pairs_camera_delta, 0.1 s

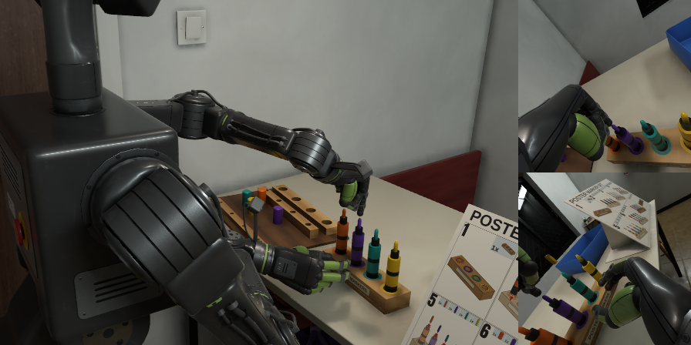R 153 180 1106, 76 6 64, 60 30 -74, 33, tips 15 23 124, 24 70 125, 6 71 125, -10 40 66, -22 39 59. L 209 80 1155, 20 85 48, -64 49 -60, 0, tips 21 -44 80, 17 -48 124, 6 -44 75, -10 -40 67, -22 -39 60. Base. Camera 1405, 2 -93 -36

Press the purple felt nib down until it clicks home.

R: position x=+0 y=+0 z=+0 grip=-1 thumb thumb_x=+0 thumb_y=+0 thumb_z=+0 index index_x=+0 index_y=+1 index_z=+0 middle middle_x=+0 middle_y=+0 middle_z=+0 ring ring_x=+0 ring_y=+0 ring_z=-1 little little_x=+0 little_y=+0 little_z=+0 | L: position x=+0 y=+17 z=+7 thumb thumb_x=+0 thumb_y=-1 thumb_z=+0 index index_x=+0 index_y=-1 index_z=+0 middle middle_x=+0 middle_y=+0 middle_z=+0 ring ring_x=+0 ring_y=+0 ring_z=+0 little little_x=+0 little_y=+0 little_z=+0 | base forward=+0 left=+0 turn_left=+0.0
